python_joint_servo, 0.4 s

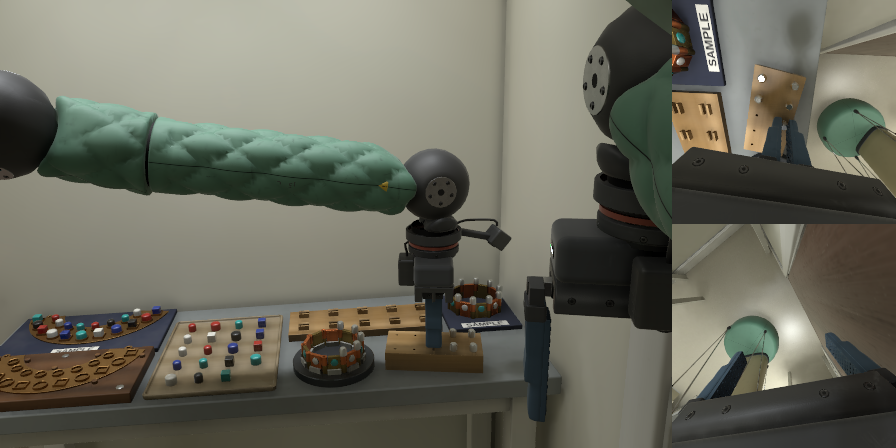R joints -26 26 15 141 33 -115 12, 354 -413 1018, 0 0 -100, 0 -100 0, 110. L joints 56 1 -88 69 -124 80 -13, 711 -244 868, 0 1 -100, -99 -11 0, 8. Torso joints 944. Base. Camera -13 -324 1256, 92 26 -30, 26 -96 -6
right.servo_j([-0.461, 0.456, 0.265, 2.465, 0.578, -2.004, 0.217])
right.gripper.move(0.110)
left.servo_j([0.969, 0.009, -1.530, 1.209, -2.156, 1.396, -0.220])
left.gripper.move(0.008)
torso.move(0.944)
base.move(0.000, 0.000, 0.000)

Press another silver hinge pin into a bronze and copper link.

right.servo_j([-0.458, 0.456, 0.265, 2.468, 0.579, -2.009, 0.219])
left.servo_j([1.000, 0.083, -1.502, 1.332, -2.134, 1.455, -0.198])
left.gripper.move(0.000)
torso.move(0.942)
